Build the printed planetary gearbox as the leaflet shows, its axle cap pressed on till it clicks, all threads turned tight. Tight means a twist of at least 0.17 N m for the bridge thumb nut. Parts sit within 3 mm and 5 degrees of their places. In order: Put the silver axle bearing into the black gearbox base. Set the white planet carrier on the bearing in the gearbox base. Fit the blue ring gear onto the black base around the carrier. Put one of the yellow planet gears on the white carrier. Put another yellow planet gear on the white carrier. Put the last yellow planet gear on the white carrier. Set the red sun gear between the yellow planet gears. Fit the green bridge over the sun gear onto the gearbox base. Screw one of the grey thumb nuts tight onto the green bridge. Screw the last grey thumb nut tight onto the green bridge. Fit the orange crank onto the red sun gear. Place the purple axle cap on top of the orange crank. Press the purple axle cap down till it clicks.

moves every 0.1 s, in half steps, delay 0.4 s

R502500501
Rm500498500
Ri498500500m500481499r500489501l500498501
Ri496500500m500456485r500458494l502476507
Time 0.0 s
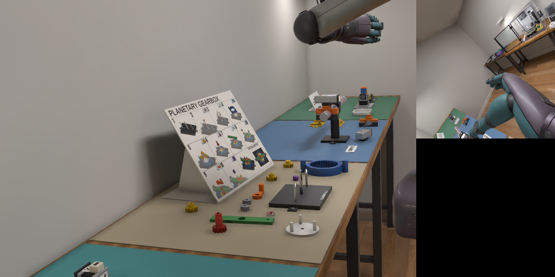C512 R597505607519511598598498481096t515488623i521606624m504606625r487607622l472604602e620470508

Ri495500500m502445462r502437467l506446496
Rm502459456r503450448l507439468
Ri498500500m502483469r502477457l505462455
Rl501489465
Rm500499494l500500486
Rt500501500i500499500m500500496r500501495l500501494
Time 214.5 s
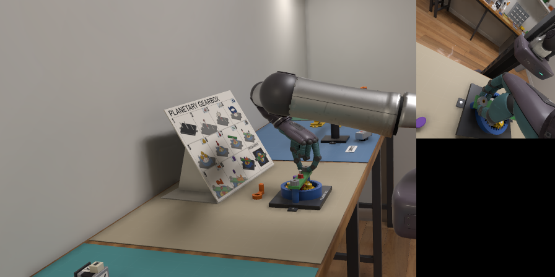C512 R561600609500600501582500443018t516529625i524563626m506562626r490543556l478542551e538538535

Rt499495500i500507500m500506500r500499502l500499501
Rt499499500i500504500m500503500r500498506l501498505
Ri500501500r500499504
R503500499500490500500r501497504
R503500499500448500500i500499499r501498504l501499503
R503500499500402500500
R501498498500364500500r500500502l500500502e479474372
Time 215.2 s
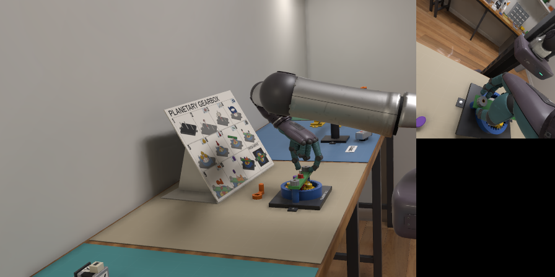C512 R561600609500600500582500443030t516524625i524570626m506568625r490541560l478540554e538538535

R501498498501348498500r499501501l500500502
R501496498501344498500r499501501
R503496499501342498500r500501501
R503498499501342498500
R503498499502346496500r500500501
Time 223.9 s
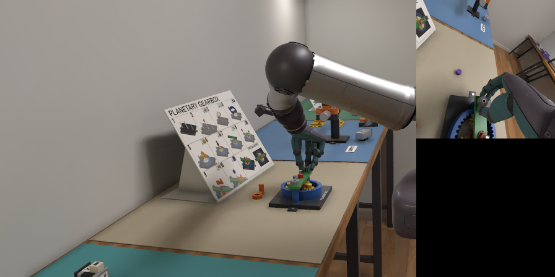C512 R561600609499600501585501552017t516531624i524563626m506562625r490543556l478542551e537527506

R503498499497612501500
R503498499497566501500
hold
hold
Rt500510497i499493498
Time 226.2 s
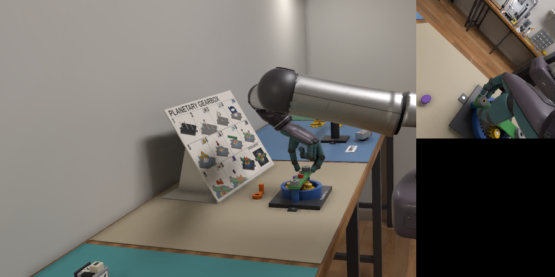C512 R561600609499600500600501497029t515525625i524569626m506569625r490541564l478540558e536531518

R500500500503358499500
R503502499503372499500
R502500496503394499500
R503500497504418500500t497499500
R501500498504438502500t495498500
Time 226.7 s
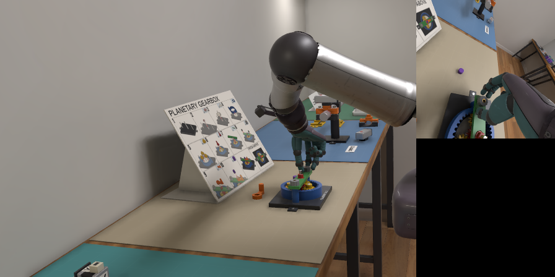C512 R561600609499600498551502586029t516525625i524569626m506569625r490540566l478539559e548505507

R501500498504448502500t495497500
R503500499502452501500t495497500
R504500500502452501500t495496500
R504500500500452500500
R503500499500452500500
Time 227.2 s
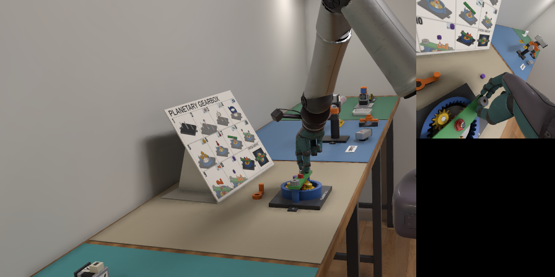C512 R561600609500600499489501599026t517528624i524569626m506569625r490540566l478539560e577482525

R503498499502452501500t497496501
R502498501501454503500t500499501
R502494501501454503500t502501501
R500496500499454502500t503502500
R499496497499452502500m501499500
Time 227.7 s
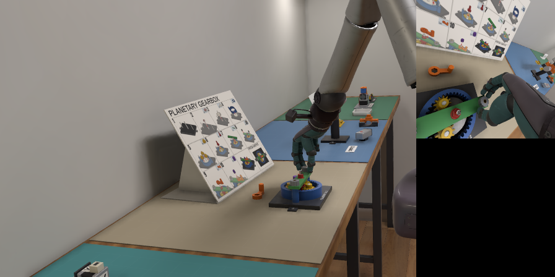C512 R561601609501600499457501590029t513524624i524569626m506569625r490540566l478539560e600478540

R499498497499440502500e617536557
R498498495499422502500m501498499
R496496494499406502500
R493496492499384502500m502498499
R492496490498366504500
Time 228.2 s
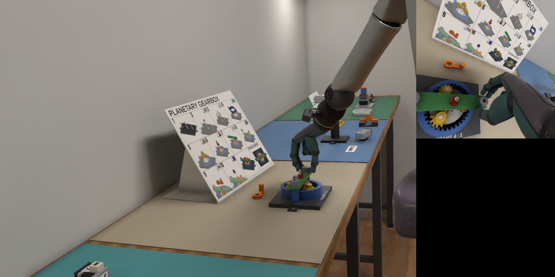C512 R561600610501600500431501572029t515525625i524569626m506570626r490540566l478539560e622481552

R496496494499352502500m501500500
R504498502499348502500
R504500502497346501500m499501501
R501502498498344499500
R502502496498344499500
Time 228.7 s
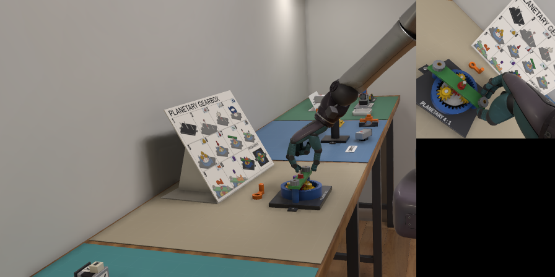C512 R560600609501600501400501508028t515525625i524569626m507567625r490540566l478539560e645498568

R500502496499346497500
R500500496497378497500
R500500496497424497500i500499500
R500500496
hold
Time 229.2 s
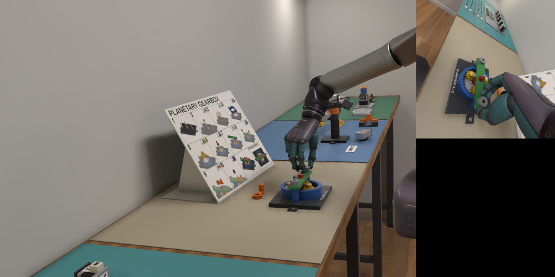C512 R561600610499600502445501417028t515525625i524569626m506568626r490540566l478539560e636518585

hold
hold
hold
Rt500503500i500497500m500497500
Rt500506500i500494500m500494500
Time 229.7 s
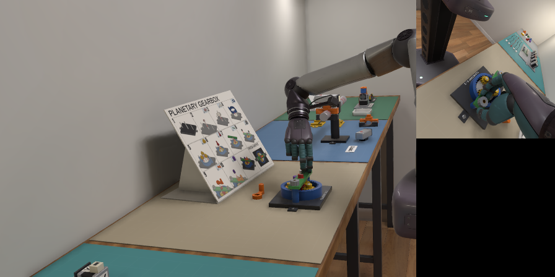C512 R561600610500600500485500401028t515525625i524568626m506568626r490540566l478539560e629522588

Ri500494500
Rt500501500i500494500m500494500
Ri500493500m500494500
Rt500503499i500498499m500499499
Rt500509498i499497498m500498498r500500499l501501499
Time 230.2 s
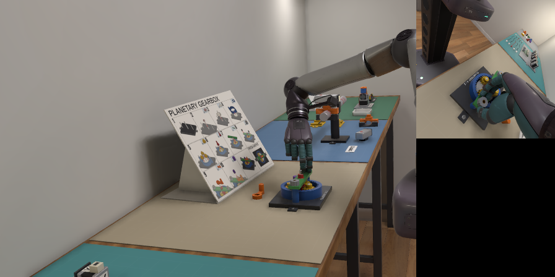C512 R561600610500600500485500401020t515528625i524563626m506563626r490540566l478539560e628522588

Rt501514497i499496498m500497498r500500497l501501497
R501500498500502500500t501514496i499494498m500495498
R501498498500534500500r500500497l501500497
R501498498502582501500r500500497l500500498
R501498498502624501500l500500498
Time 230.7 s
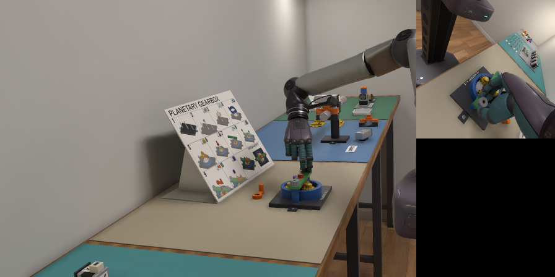C512 R561600610500600500485500401017t515529625i524561625m506562625r490540565l479539558e628522588

R501498498502648501500t502512497r500500497l500500498
R501498498499656502500
R499498497499658502500r500501497l500501498
R501498498501658503500
R502498496502656501500
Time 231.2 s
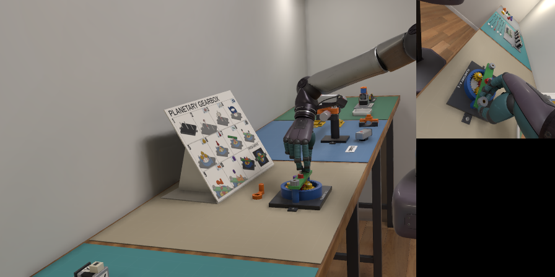C512 R561600610501600501436501423017t514530624i524561625m506562625r490540560l479540555e639515582

R502498496502644501500t503513497r500501499l500501498
R502500496502626501500
R502500496502610501500
R502500496502594501500m499494498r499501499
R501500498503574499500
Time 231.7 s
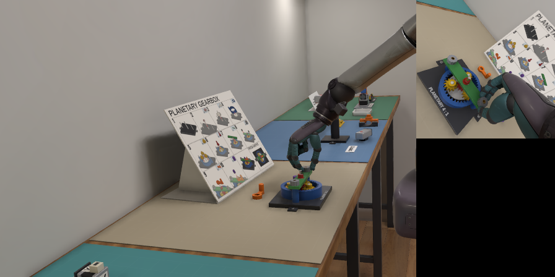C512 R561600610501600499402501520017t514529624i524560625m506562625r490541557l478541552e641494564

R501498498503560499500
R501498498501550498500
R501498498500548500500t505512497r500501499
R501500498500546500500
R501500498500546500500
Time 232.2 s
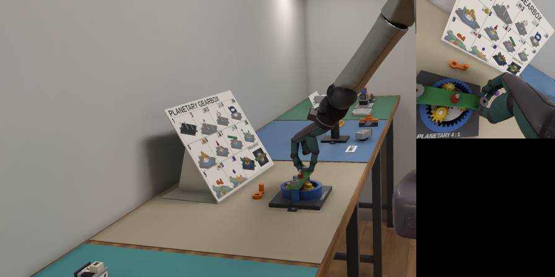C512 R561600610500600500433500575016t514530624i524561625m506562625r490542556l478541551e618480549

R501500498501546498500
R501500498501546498500
R501500498501548498500
R501500498500548500500
R501500498501548498500e378544420
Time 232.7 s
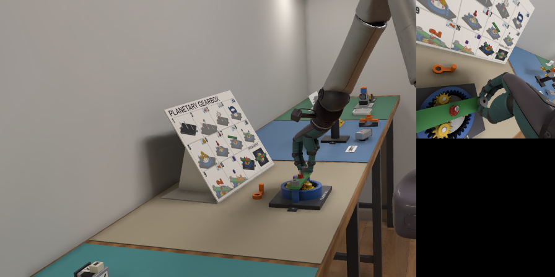C512 R561600610500600500461500592017t513530624i525561625m506562626r490543556l478541551e597478537

R501500498501548498500t506512497i498493498m500493497
R501500498501554498500
R503500499501574498500
R503500499501596498500e340650397
R501498498501602498500
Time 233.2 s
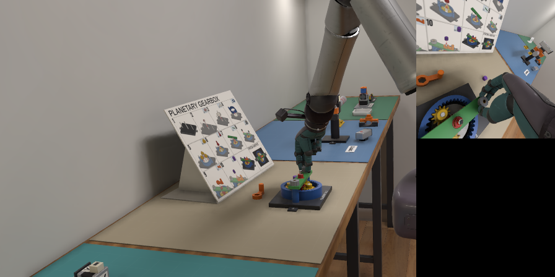C512 R561600610500600500493500600016t514530624i525561625m506562626r490543556l478541551e573484522

R499498497501598498500
R501498498501574498500
hold
hold
hold
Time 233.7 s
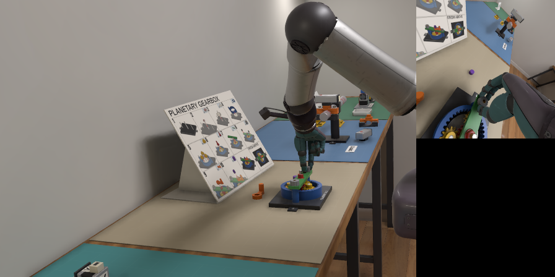C512 R561600610500600500550500587016t515531624i524561626m506562625r490543556l478541551e546509505

R503500499500502500500
hold
hold
R503498499498526499500t505514496i498491497m500491496
R503500499497552501500t506522492i497486495m500487494r500500501l500500501
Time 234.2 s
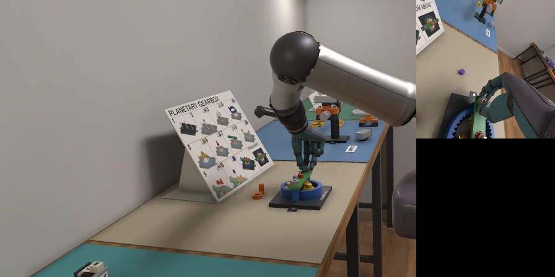C512 R561600610500600501565499576016t515531624i524562626m506563626r490543556l478541551e541517504

R503500499498572499500t506527489i497484494m499484493
R503500499498580499500
R503498499498584499500r500501499l501500500e478562554
R503498499499584502500i496484494
R503498497499584502500
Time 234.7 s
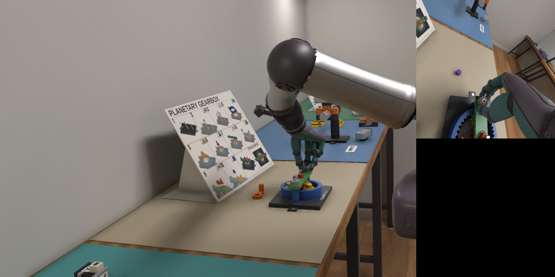C512 R561600610500600501580500560015t516532624i524561626m507563626r490543556l478541551e538523505

R503498497499584502500
R503498497497586501500
R502498496497586501500
R502498496497586501500e512522585
R502498495497582501500
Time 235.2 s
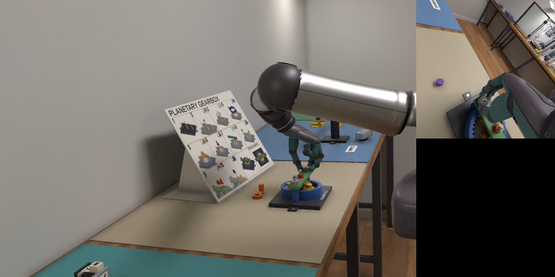C512 R561600610500600501600500507015t514532624i524561626m506563626r490543556l478542551e535533517

R502498495499572502500t512526489m500484492
R501498494499558502500e517498554
R501498494499536502500
R500498496t515528489
R500498496499508502500
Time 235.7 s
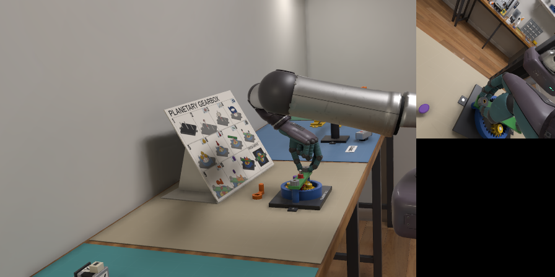C512 R561600610501600501588500453014t510532624i524560625m506562626r490543556l478542551e537537533

hold
hold
Rt516528488
Rt507515496i498493498m499492497
Rt498500500i500501500m500499500
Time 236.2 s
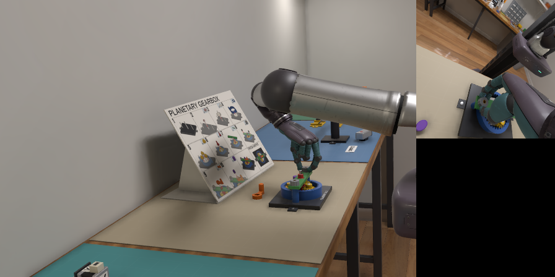C512 R561600610501600501580500439015t511531624i524559625m507562625r490543556l478542551e539536537

Rt498498500i500502500m500502500
Rt499496500i500504500m500504500
Rt500492499i500511499m500510499r500499502l500499502
Rt502492500i500511500m500507500r500498505l500499504
Rt503496500i499508500r500499504l500499503
Ri499502500r500497504l501499505
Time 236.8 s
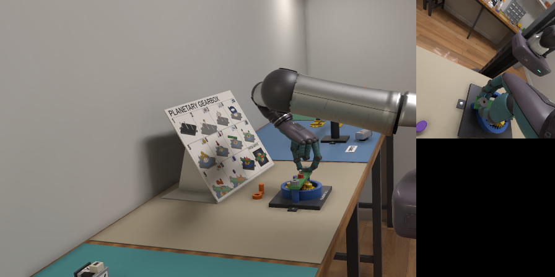C512 R561600610501600501579500439021t512528624i524563626m507565626r490543556l478542551e539536537

R500490500i500499500r500498504e505484502
R496476498t501501500l501499504e511466501
R486462496500496500500i500499500r500500502l500500502e512456497
R472454494500492500500r500500502
R450462488500484500500l500500501
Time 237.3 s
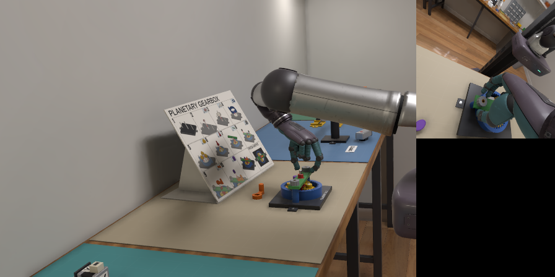C512 R561600609500600500579500439035t514522624i524572625m507572626r490540562l479540557e539536537

R428474485500476500500
R406492479500468500500r500501501
R385510476500458500500
R376526474500456500500
R377538475500456500500
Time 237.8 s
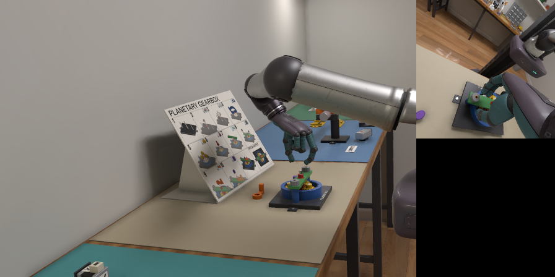C512 R554593608500600500583500445034t515522624i524571625m507572626r490540565l479539560e540529534

R397544480500466500500
R426546484499476502500
R456538491
R480522495499494502500
hold
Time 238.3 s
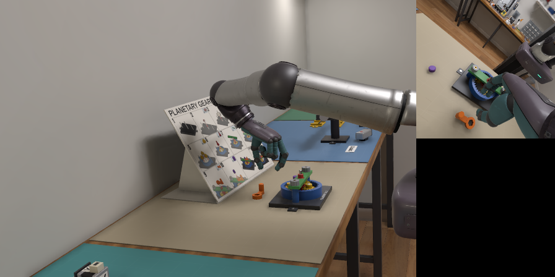C512 R530597603501600500595499470034t515522624i524571625m507572626r490540566l479539560e537534528

hold
R503500499
hold
Rt500497500i500503500m500503500
R504506502
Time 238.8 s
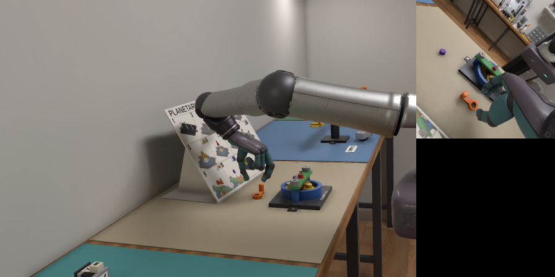C512 R524602602500600500597500476034t515522624i524571625m507572626r490540566l479539560e536537528

R504514502
R505528502e496524500
R504540500e494530499
R504550500e495530502
R504552500e496528505
R504544502
R504532502
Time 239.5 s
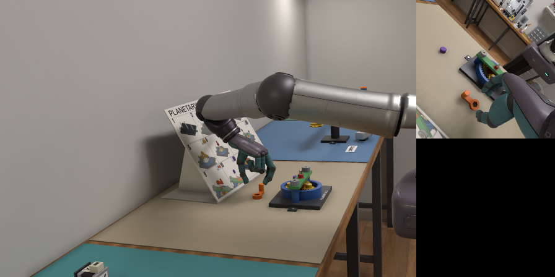C512 R525606602500600500597500476040t515519624i524574625m507575626r490540566l479539560e536539528

R502518501
R503508499
hold
hold
Rm499500500
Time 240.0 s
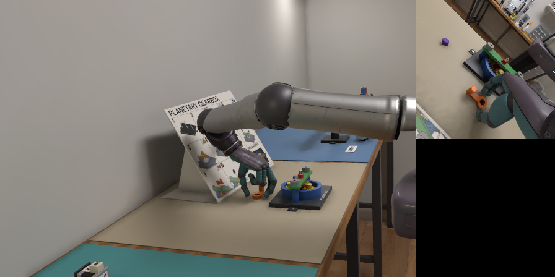C512 R525615602500600500597500476040t515519624i524574625m507575626r490540566l479539560e535544529

hold
Rt500505500i500495500m500495500
hold
Ri500495500m500495500
Rt500504500i500495500m500495500
Rt500504500i500495500m500495500
Rt500505500i500495500m500495500
Rt500505500i500495500m500495500
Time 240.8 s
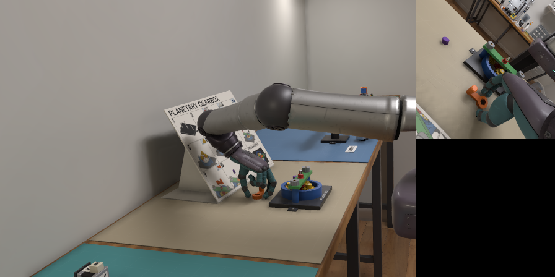C512 R525615602500600500597500476033t515522624i524570625m507570625r490540566l479539560e535544529

Rt500506500i500495500m500495500
Rt500504500i500497500m500495500
Rt500502500i500500499m500497500
Rt501508498i499497499m500498499r500500499
Rt501513497i499495499m500497498r500500497l500500498
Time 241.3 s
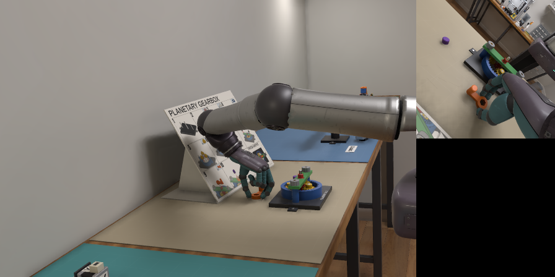C512 R525615602500600500597500476024t515524625i524563626m506563626r490540566l479539560e535543529

Rt501516496i499493498m499495497l501500497
Rr500500497
R504498502i499493498m500494497r500500497l501501497
R504492502m500494498r500500497
R504482500r500500497l500500498
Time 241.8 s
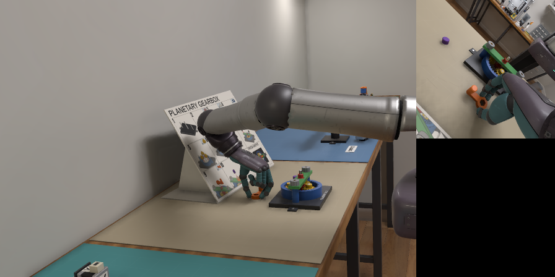C512 R525615602500600500597500476021t515526625i524562626m506561625r490540564l479539558e535543529

R503470499r500500497l500500498
R503462499
R503456499r500501497l500501498
R502462501
R502474501
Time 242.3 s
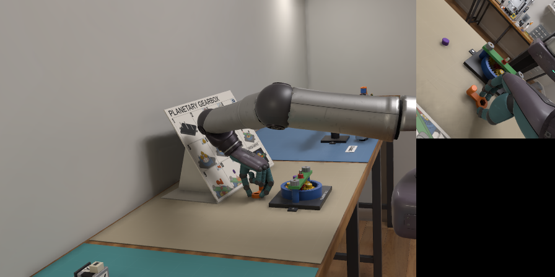C512 R525613602500600500597500476020t515526625i524562626m506561625r490540560l479540554e535542529

Rr499501499l500501498
hold
hold
Rr500502499
hold
